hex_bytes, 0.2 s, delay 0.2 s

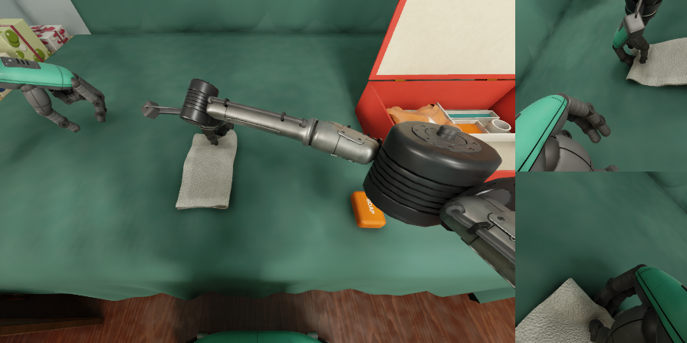R -116 420 387, 0 100 -3, 0 3 100, 6, tips 17 42 121, 24 62 125, 6 63 125, -10 43 56, -22 41 51. L -359 288 323, 0 100 0, -73 0 -69, 34, tips 15 -23 125, 24 -71 125, 7 -72 126, -10 -40 66, -22 -39 59. Base. Head 0 27. Camera 436, 0 83 56, 100 0 0

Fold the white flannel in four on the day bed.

8017EE802800800800FFF8028147F17F77E77F37FC7F27FB800800800800800800800800800800800800A62800800800800800800800800800800800800800800800800800800800800
